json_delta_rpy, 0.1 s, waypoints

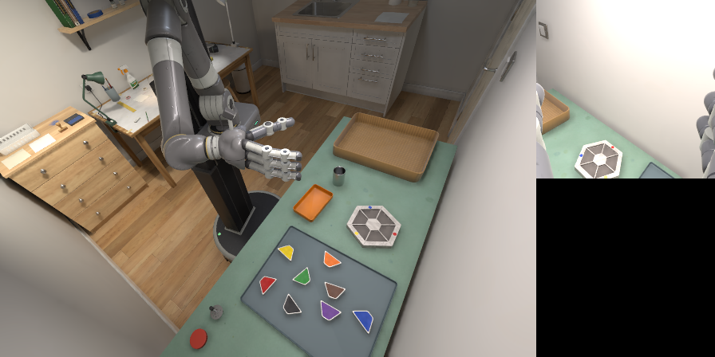R 483 -261 576, 91 41 -7, 42 -90 8, 152, tips 0 -92 176, 30 90 178, 0 90 178, -30 90 178. Base. Camera 675 -679 987, -36 54 -76, 91 40 -15

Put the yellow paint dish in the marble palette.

{"arm": {"position": {"x": 1.2, "y": 0.9, "z": -0.1}}, "base": {"forward": 2.5, "left": 0.0, "turn_left": -1.7}}
